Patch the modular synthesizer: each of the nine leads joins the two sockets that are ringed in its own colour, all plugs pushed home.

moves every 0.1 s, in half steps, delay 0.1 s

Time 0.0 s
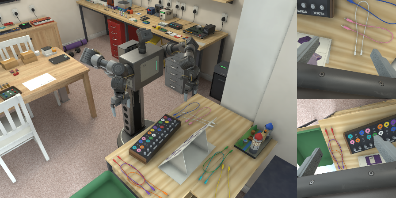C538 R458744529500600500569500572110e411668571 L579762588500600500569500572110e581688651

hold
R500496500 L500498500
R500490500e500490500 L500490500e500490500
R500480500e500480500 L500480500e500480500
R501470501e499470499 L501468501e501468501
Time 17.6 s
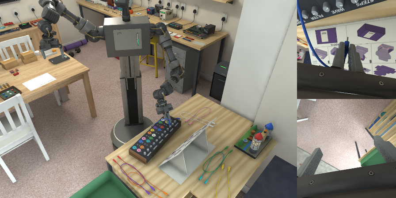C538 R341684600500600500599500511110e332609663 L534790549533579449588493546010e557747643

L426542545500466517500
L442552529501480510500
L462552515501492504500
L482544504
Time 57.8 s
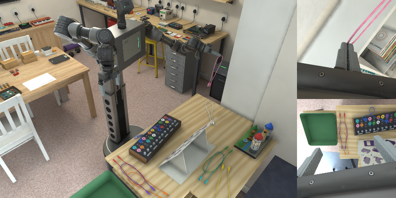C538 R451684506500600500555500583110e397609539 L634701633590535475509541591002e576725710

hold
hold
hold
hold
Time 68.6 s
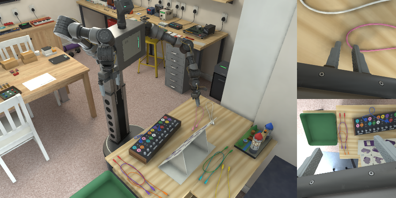C538 R451684506500600500555500583110e397609539 L610825639523594474458486410024e581713697

hold
L500488500
L500476500
L501458501
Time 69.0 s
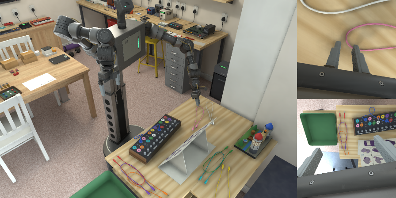C538 R451684506500600500555500583110e397609539 L610823639523594474458486410024e582711698

L499446501
L500428500
L500418500
L500414500
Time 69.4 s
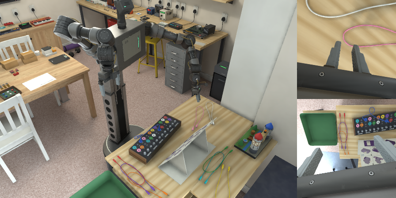C538 R451684506500600500555500583110e397609539 L610807639524594474458486410024e586701703

L500418500
L500430500e511448511
L500442500
L500460500
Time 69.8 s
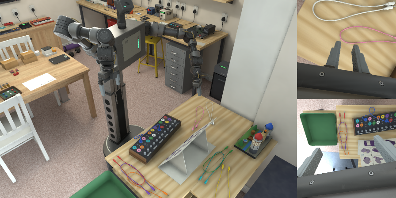C538 R451684506500600500555500583110e397609539 L610794639524594474458486410024e589690706

L500474500
L500486500
hold
hold
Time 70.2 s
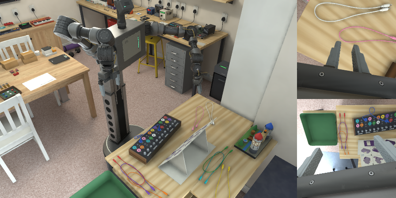C538 R451684506500600500555500583110e397609539 L610790639523594474458486410024e589688707

hold
B500500497
B500500489
B500500476
R496500499 L499500499 B500500464
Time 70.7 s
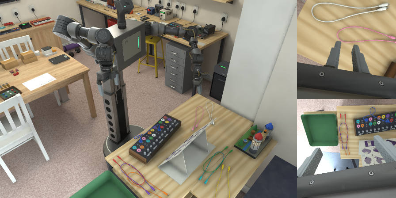C538 R443684506500600500559500580110e392609540 L609790631522594473454486413024e590688702

L496498496 B500500453
L496498496 B500500444
B500500436
R496500501 L499500499 B500500431
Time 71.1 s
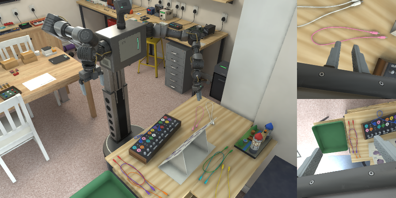C538 R419684508500600500571500571110e372609551 L602790606518594470441486420024e595688677

B500500426
B500500425
B500500424
B500500426
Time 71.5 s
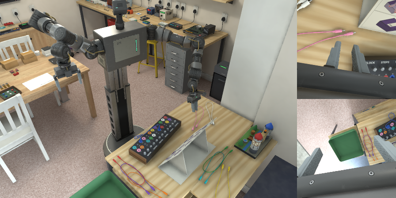C538 R379684520500600500586500550110e348609570 L581790568509594467423486438024e593688642

B500500431
B500500438
B500500446
R504498501 L504500501 B500500454
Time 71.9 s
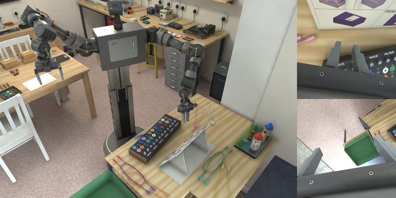C538 R356684532500600500594500535110e332609591 L564790547504594466413486452024e586688614

B500500466
R504500499 B500500478
L503500503 B500500490
R504498499
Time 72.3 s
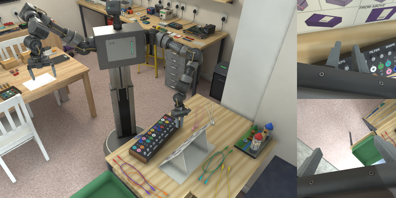C538 R347684539500600500596500528110e327609599 L555790538502594466410486458024e582688604

R504498499 L504500501
hold
L500500500
hold
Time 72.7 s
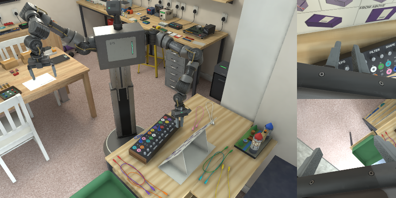C538 R348684539500600500596500528110e327609599 L555790538501594465410486458024e583688604

hold
hold
hold
L511500509
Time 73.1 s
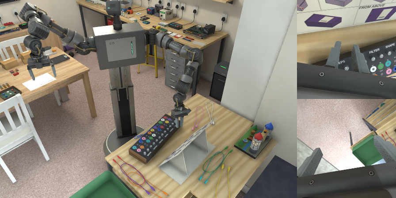C538 R348684539500600500596500528110e327609599 L555790538501594465410486458024e583688604

L522500520499504501500
L538500536496510501500
L551500548492520500500
L566498561487532498500
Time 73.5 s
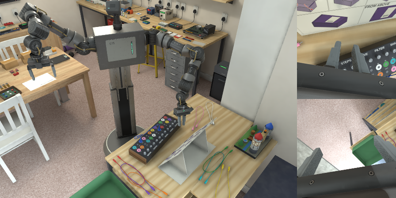C538 R347684539500600500596500528110e327609599 L564790546498592462406485469024e590688613

L577498570482544498500
L583498576477548500500e561506636
L587498580475550497500
L589504581472550494500
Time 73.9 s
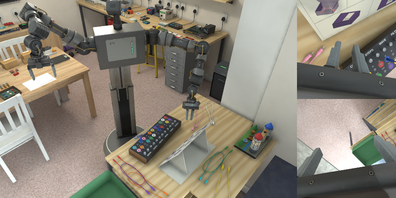C538 R348684539500600500596500528110e327609599 L579790560486587452401484500024e602688639

L584516577469550494500
L577538570468550493500e508534574
L567560560469546491500
L549576544473536493500
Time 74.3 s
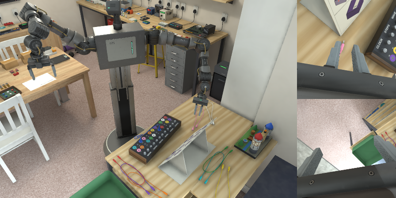C538 R348684539500600500596500528110e327609599 L597799577470575441408495540024e604694655

L530578527479524493500
L515572516487514496500
L507560507
L501546501
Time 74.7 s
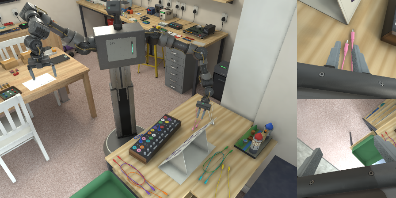C538 R348684539500600500596500528110e327609599 L600812579466571438412500548024e600708651

L500532500
L500516500
hold
hold
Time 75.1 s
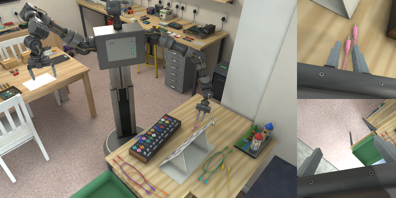C538 R348684539500600500596500528110e327609599 L600816579466571438412500548024e598713650

L499500501
hold
hold
L494510494500500500493
L489522489
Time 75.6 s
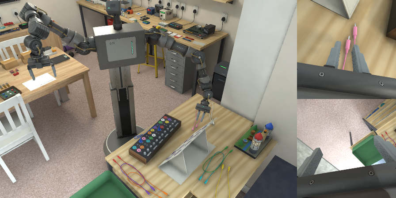C538 R348684539500600500596500528110e327609599 L600816580466571438412500548024e597713650

L483530486
L486532486
L487528490
L493522496
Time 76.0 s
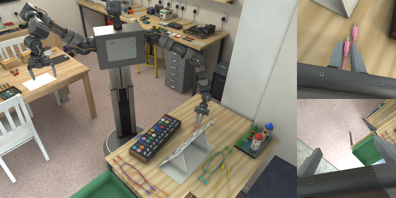C538 R348684539500600500596500528110e327609599 L597823577466571438412500548017e594720646

L497520500
L500518500500498500483
L500512500
hold
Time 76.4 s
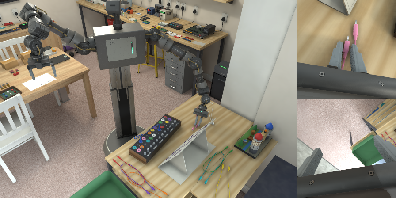C538 R348684539500600500596500528110e327609599 L596827576467571437412500547011e591723646

hold
hold
hold
L499488501
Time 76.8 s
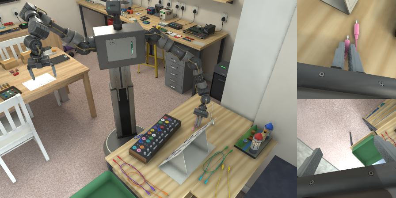C538 R348684539500600500596500528110e327609599 L597827576467571437412500547010e591723646

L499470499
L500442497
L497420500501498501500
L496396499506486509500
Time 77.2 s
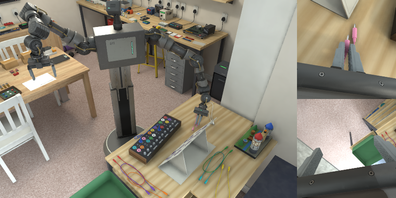C538 R348684539500600500596500528110e327609599 L596818576467571438411500546010e598712649

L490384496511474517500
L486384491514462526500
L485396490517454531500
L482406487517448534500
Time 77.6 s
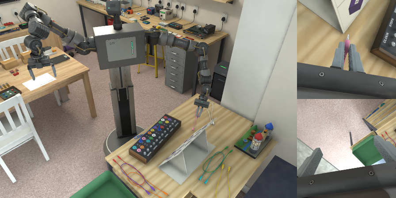C538 R348684539500600500596500528110e327609599 L594795575471572436405485526011e605694660

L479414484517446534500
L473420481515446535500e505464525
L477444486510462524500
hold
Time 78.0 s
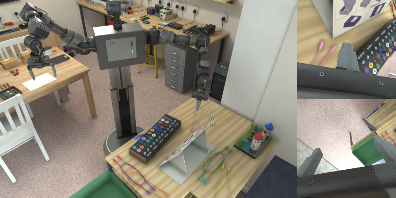C538 R348684539500600500596500528110e327608599 L589777571479573435410460484000e606687666

hold
L501502499
L504506501500500500524
L508518503500500497500
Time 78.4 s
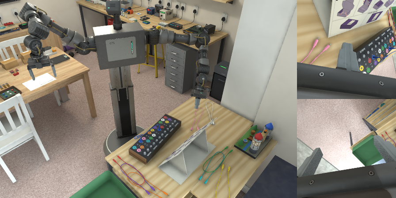C538 R348684539500600500596500528110e327608599 L589777571479573435410459483000e606687666

L521534504496504490500
L537548506493510482500
L542568506490514470500
L537590503489516460500
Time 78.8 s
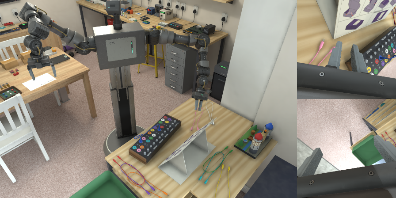C538 R347684539500600500596500528110e327608599 L594785572483573433406468489024e605691663

L527602504489516457500
L517600503492516460500
L508586500495512469500
L503572500496506482500e479554464
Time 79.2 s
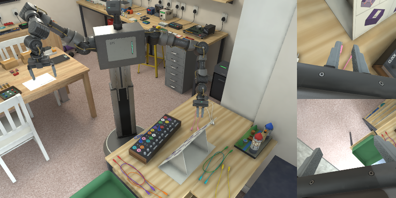C538 R348684539500600500596500528110e327608599 L600807573496571430400497502024e602704655

L501556501
L501540501
L500524500
hold
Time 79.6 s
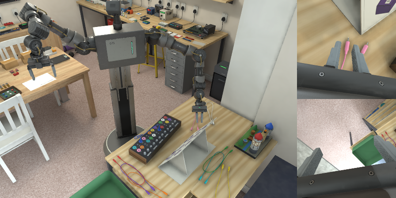C538 R348684539500600500596500528110e327609599 L600816573498571429400500503024e598711651

L500502500
hold
hold
L496508496
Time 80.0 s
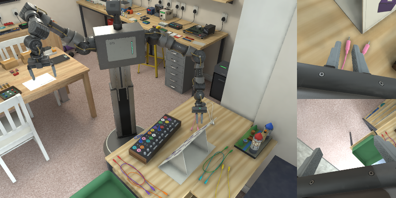C538 R348684539500600500596500528110e327609599 L600816573498571429400500503024e598711651

L494518489
L492528483
L492532480
L493530484
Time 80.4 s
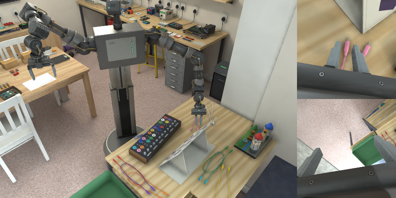C538 R348684539500600500596500528110e327609599 L598822569498571429400500503024e595716647

L496526490
L499522496
L500518500500500500476
hold
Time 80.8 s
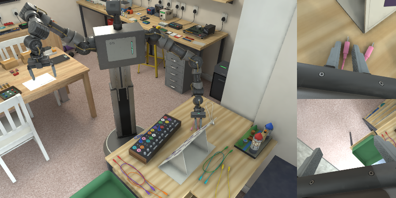C538 R348684539500600500596500528110e327609599 L598827568498571429400500503024e592721645

L500504500
L497504500
hold
hold
L497488500
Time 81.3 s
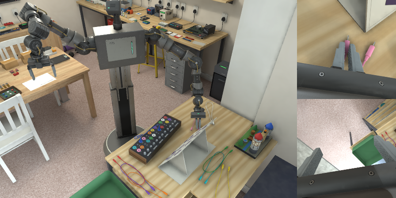C538 R348684539500600500596500528110e327609599 L598827569498570429400500503009e592721645

L497468500
L501438499
L497418497500496503500
L494394489500486511500
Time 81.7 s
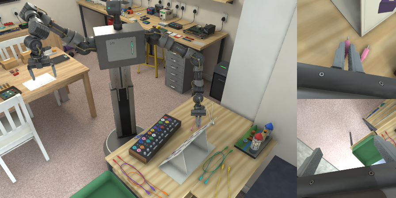C538 R348684539500600500596500528110e327609599 L598816568498571429400499502009e598712649

L492380480498474521500e534418534
L489382472498462533500e525430528
L485390465497454540500e518442524
L478402463495452544500
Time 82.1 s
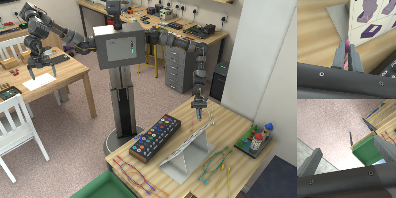C538 R348684539500600500596500528110e327609599 L595791563502570428405478476009e603697655

L472408463495450544500
L462414462495450544500
L451422461495450544500
L437436459497450545500
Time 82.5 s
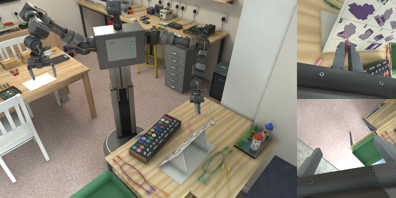C538 R348684539500600500596500528110e327609599 L588773555506568427431450447009e605692656

L423450456495450547500
L414472453494448545500
L411492450494448545500e475522415
L417510441494450545500e467526404
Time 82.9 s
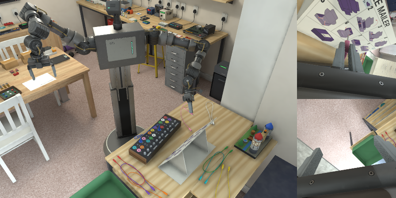C538 R348684539500600500596500528110e327608599 L571766545511568428474432432009e602694643

L425522436493450544500
L433532432493450544500
L440536430491450545500
L445540430491450545500
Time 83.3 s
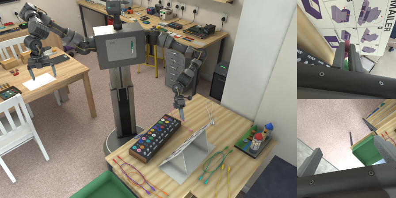C538 R348684539500600500596500528110e327608599 L556772531515568428521427435009e592703624

L447542435491448545500
L447542437491448545500
L445542442490450544500
L435540454488450542500e430558457
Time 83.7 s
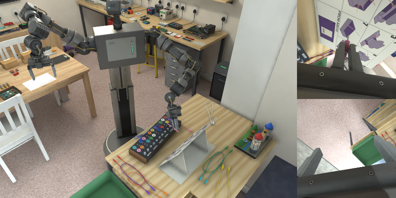C538 R348684539500600500596500528110e327608599 L545781517519569430565438456009e578716612

L427532474488450542500
L415518505488450542500
L406510533488450542500
L405506549488450542500
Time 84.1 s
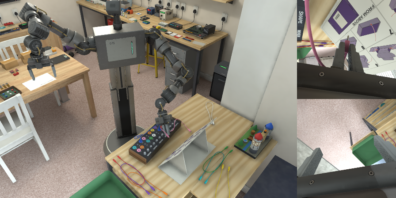C538 R348684539500600500596500528110e327609599 L525786518523570432593463493009e565730609

L406506550486448542500
L403514553487448541500
L401522553487452538500
L404534547490464530500
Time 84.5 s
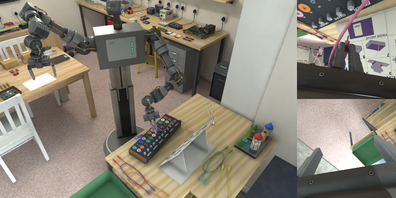C538 R348684539500600500596500528110e327609599 L507789528526571435596489526009e554742612

L412544539493474521500
L433550526497486511500
L455552517
L476546507
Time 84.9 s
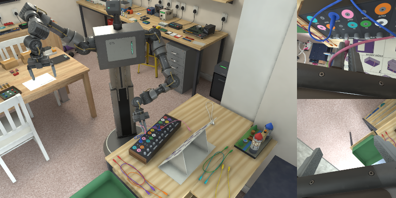C538 R347684539500600500596500528110e327609599 L492800534527571435592500539009e544743607

L491536503499500501500
L499518501
hold
hold
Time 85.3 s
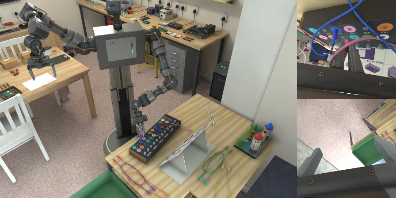C538 R348684539500600500596500528110e327609599 L491804534527571435592501539009e542743606

hold
hold
hold
L500508500
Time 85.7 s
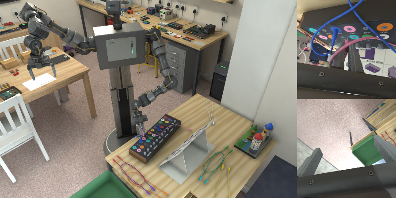C538 R348684539500600500596500528110e327609599 L491804534527571435592501539009e542743606

L500516500497500500500
L500516500
L500512500
L500512500
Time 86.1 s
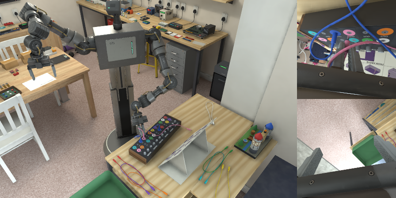C538 R348684539500600500596500528110e327609599 L491807534527570434592501539009e541743605

L499512501e496498496
L499508501e496496496
L500510500e496500499
Le497502500
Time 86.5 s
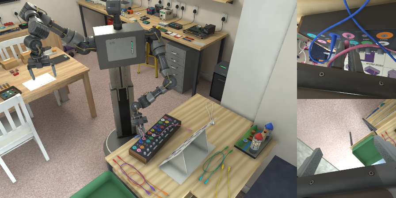C538 R348684539500600500596500528110e327608599 L491809534527570434592501539009e540742605

hold
hold
L499512499
L500518500
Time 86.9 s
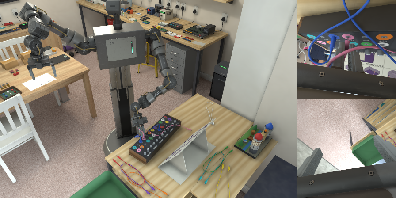C538 R348684539500600500596500528110e327608599 L491810534527570434592501539009e540742605

L500522500
L500524500
L500528500
L499530499
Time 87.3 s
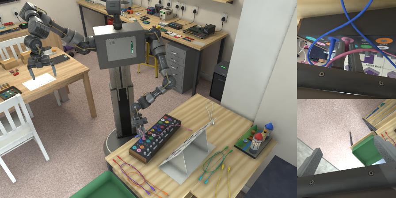C538 R347684540500600500596500528110e327608599 L491811534528569433592501539010e539742604

hold
L500522500
L500510500
L500498500
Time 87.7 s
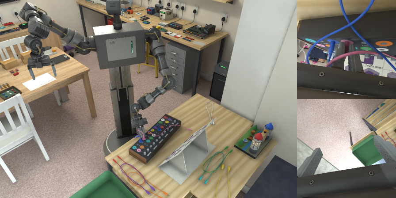C538 R347684539500600500596500528110e327609599 L491812534528569433592501539009e539742604

L499496499
hold
hold
hold
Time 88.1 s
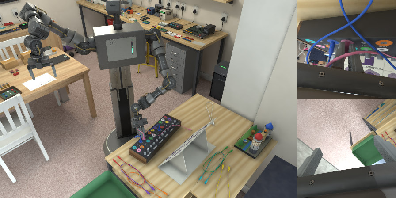C538 R348684539500600500596500528110e327608599 L491812534527571435592501539009e539743605

hold
L499496499500500500515
hold
hold
